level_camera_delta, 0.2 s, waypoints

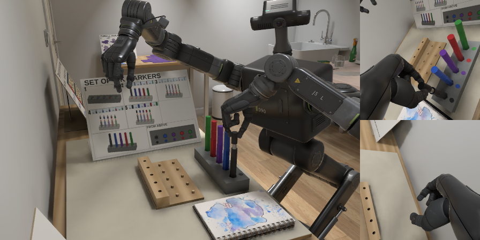R -163 222 876, 0 100 0, -46 0 -89, 17, tips 15 25 124, 15 69 126, 6 44 74, -10 40 66, -21 39 60. L 148 349 821, -2 100 2, 96 2 -29, 4, tips 15 -33 124, 16 -59 125, 6 -45 63, -10 -42 56, -22 -42 51. Base. Camera 536, -1 35 94, 100 2 0

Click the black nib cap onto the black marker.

R500500500500500500501t500499500i500500500m500500500r500500500l500500500 L500505499500500500496t503472488i505526487m500501501r500500500l500500500 B500500500
